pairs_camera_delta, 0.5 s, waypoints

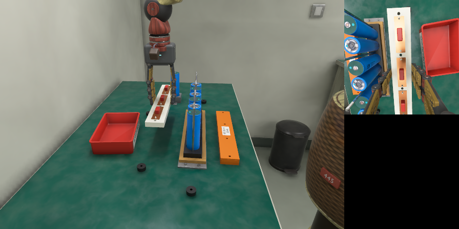R -32 -57 788, 3 89 45, -99 -3 12, 53. Base. Camera 444, -1 -89 -45

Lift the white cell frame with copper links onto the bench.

position x=-2 y=+77 z=+40 rotation rx=+0.1 ry=-0.2 rz=+0.4 grip=-11 | base forward=+0 left=+0 turn_left=+0.0
